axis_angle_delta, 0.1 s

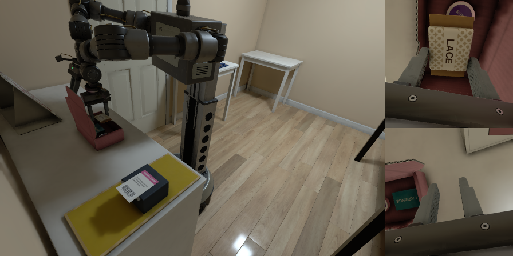R 552 -196 975, 42 8 -90, 18 -98 0, 30. L 487 -10 909, -1 0 -100, 99 10 -1, 56. Base. Camera 639 868 1407, -53 -64 -55, -80 59 9

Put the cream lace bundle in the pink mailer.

right position: 0.0 0.0 0.0
left position: 1.4 -3.6 -0.3; rotation: -0.13 -0.14 0.98 3.5; gripper: 5.4
base: 0.0 0.0 0.0
